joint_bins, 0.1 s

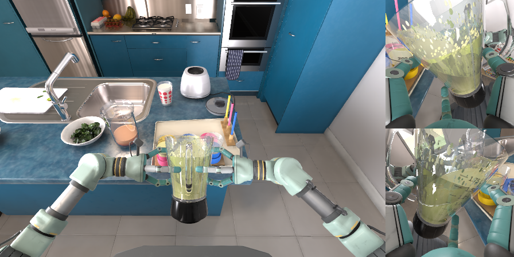R joints 24 37 -37 104 123 -53 88, 464 -40 137, 19 96 -19, 61 -26 -75, 120, tips 0 -75 146, 54 45 145, -43 41 145. L joints 21 33 -26 98 129 -71 90, 465 62 134, 11 -98 -18, -62 -21 75, 120, tips 0 75 146, 49 -47 145, -44 -41 145. Torso joints 504. Base. Head 0 43. Camera 111 0 644, 73 0 -69, 0 -100 0

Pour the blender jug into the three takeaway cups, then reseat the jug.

128 128 128 128 128 128 128 189 128 128 128 128 128 128 128 128 128 128 128 128 128 128 128 128 188 128 128 128 128 128 128 128 128 128 128 128 128 128 128 128
